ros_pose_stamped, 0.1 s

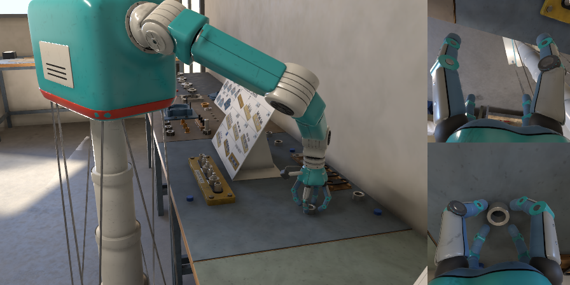R 388 -466 25, -2 -1 -100, 96 27 -2, 48, tips 0 -31 123, 31 0 123, 0 31 123, -31 0 123. L 324 228 222, -1 0 -100, 50 -87 -1, 126, tips 0 73 123, 73 0 123, 0 -73 123, -73 0 123. Base. Camera -523 -1038 597, 64 69 -34, 74 -68 -1
right_pose: {position: {x: 0.3876, y: -0.4660, z: 0.0251}, orientation: {x: -0.605, y: -0.796, z: 0.009, w: 0.005}}
right_gripper: {position: 0.0481}
right_thumb: {thumb_x: 0.0000, thumb_y: -0.0310, thumb_z: 0.1231}
right_index: {index_x: 0.0308, index_y: 0.0000, index_z: 0.1228}
right_middle: {middle_x: 0.0000, middle_y: 0.0305, middle_z: 0.1229}
right_ring: {ring_x: -0.0307, ring_y: 0.0000, ring_z: 0.1233}
left_pose: {position: {x: 0.3238, y: 0.2276, z: 0.2222}, orientation: {x: -0.966, y: -0.257, z: 0.005, w: 0.002}}
left_gripper: {position: 0.1261}
left_thumb: {thumb_x: 0.0000, thumb_y: 0.0727, thumb_z: 0.1231}
left_index: {index_x: 0.0728, index_y: 0.0000, index_z: 0.1231}
left_middle: {middle_x: 0.0000, middle_y: -0.0728, middle_z: 0.1231}
left_ring: {ring_x: -0.0728, ring_y: 0.0000, ring_z: 0.1231}
base: {forward: 0.0000, left: 0.0000, turn_left: 0.000}

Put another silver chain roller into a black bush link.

right_pose: {position: {x: 0.3867, y: -0.4659, z: 0.0177}, orientation: {x: -0.605, y: -0.796, z: 0.009, w: 0.004}}
right_gripper: {position: 0.0478}
right_index: {index_x: 0.0309, index_y: 0.0000, index_z: 0.1228}
right_middle: {middle_x: 0.0000, middle_y: 0.0306, middle_z: 0.1228}
right_ring: {ring_x: -0.0305, ring_y: 0.0000, ring_z: 0.1233}
left_pose: {position: {x: 0.3234, y: 0.2275, z: 0.2223}, orientation: {x: -0.966, y: -0.257, z: 0.004, w: 0.002}}
